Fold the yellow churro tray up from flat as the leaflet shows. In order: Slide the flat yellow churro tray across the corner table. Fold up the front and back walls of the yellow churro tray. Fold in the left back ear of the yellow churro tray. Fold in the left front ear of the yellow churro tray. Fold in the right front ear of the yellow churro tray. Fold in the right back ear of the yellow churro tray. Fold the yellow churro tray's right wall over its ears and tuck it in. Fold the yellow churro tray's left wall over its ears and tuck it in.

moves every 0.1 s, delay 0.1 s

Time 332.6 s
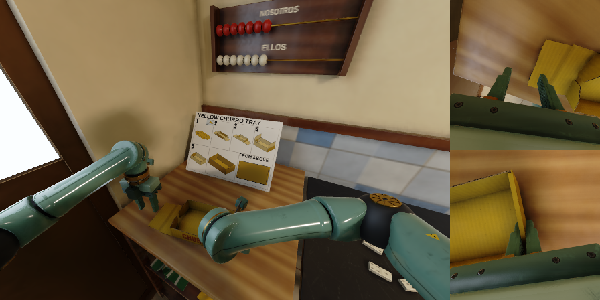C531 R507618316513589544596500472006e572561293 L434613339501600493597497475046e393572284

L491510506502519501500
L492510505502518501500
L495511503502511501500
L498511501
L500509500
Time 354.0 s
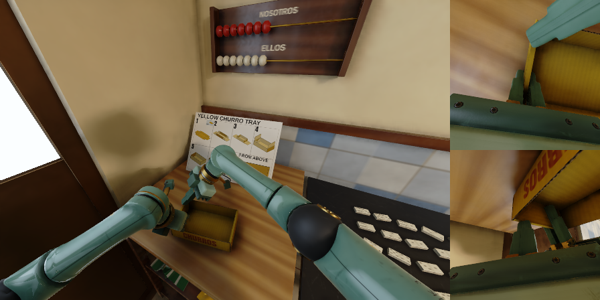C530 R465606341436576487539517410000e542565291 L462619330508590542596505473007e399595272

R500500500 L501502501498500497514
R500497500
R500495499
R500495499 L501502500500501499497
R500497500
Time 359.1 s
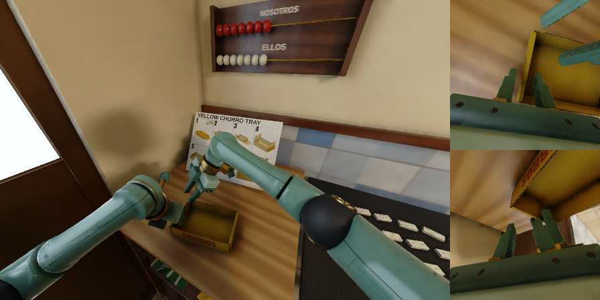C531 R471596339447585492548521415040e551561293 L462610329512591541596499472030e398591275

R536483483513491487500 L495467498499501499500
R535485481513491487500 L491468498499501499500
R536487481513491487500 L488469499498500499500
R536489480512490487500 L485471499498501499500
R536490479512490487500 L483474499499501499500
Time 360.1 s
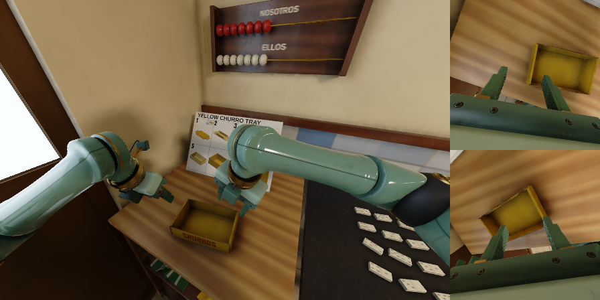C531 R508584318487596526582525449060e584547292 L454586328516591538595496470060e389572280

R531498477511491488500
R520499485507494492500
R509499494502498496500
hold
hold
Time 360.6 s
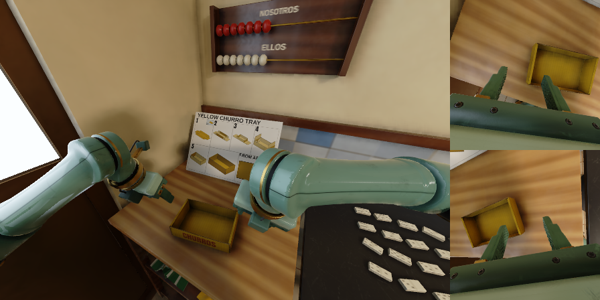C531 R520583310498591540591519463060e593541289 L454586329516591538595496470060e389572280

hold
hold
hold
hold
hold
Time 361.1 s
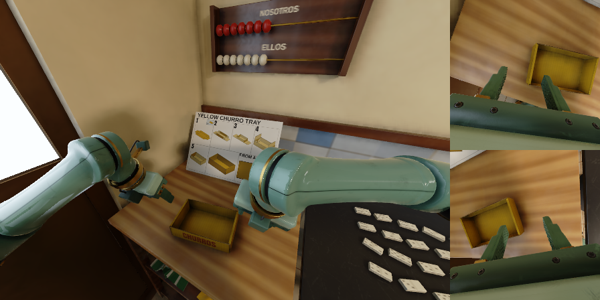C531 R520583310498592540591518462060e593541289 L454586329516591538595496470060e389572280

hold
hold
hold
hold
hold
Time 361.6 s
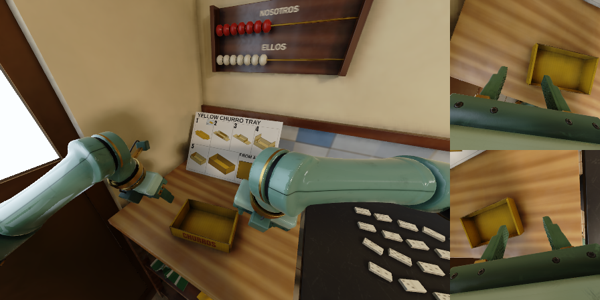C531 R520583310498592540591518462060e593541289 L454586329516591538595496470060e389572280

done
